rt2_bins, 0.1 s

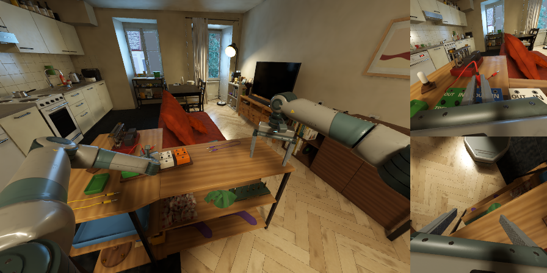R 707 -4 246, 0 0 -100, 0 100 0, 128. L 617 714 118, 50 83 -23, 86 -52 0, 12. Base. Head 25 29. Camera 138 42 645, 78 37 -50, 43 -90 0

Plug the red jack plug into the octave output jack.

0 128 128 128 128 128 128 0 128 128 127 128 128 128 255 128 128 128 128 128
